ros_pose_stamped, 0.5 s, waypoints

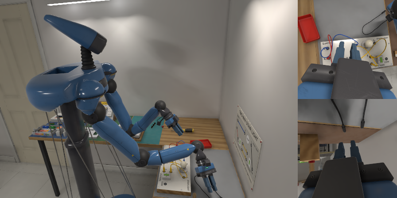R 648 -311 78, 20 -66 -72, 96 27 1, 19. L 549 25 223, 55 -30 -78, -47 -88 0, 19. Base. Camera 332 -1032 888, 2 93 -36, 100 -4 -6
right_pose: {position: {x: 0.6476, y: -0.3107, z: 0.0779}, orientation: {x: 0.561, y: 0.740, z: -0.219, w: 0.299}}
right_gripper: {position: 0.0189}
left_pose: {position: {x: 0.5489, y: 0.0255, z: 0.2227}, orientation: {x: 0.915, y: -0.231, z: 0.321, w: 0.081}}
left_gripper: {position: 0.0191}
base: {forward: 0.0000, left: 0.0000, turn_left: 0.000}

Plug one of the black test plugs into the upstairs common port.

right_pose: {position: {x: 0.6473, y: -0.3105, z: 0.0605}, orientation: {x: 0.557, y: 0.742, z: -0.220, w: 0.300}}
left_pose: {position: {x: 0.5493, y: 0.0250, z: 0.2229}, orientation: {x: 0.915, y: -0.231, z: 0.321, w: 0.081}}
base: {forward: 0.0001, left: 0.0000, turn_left: 0.000}
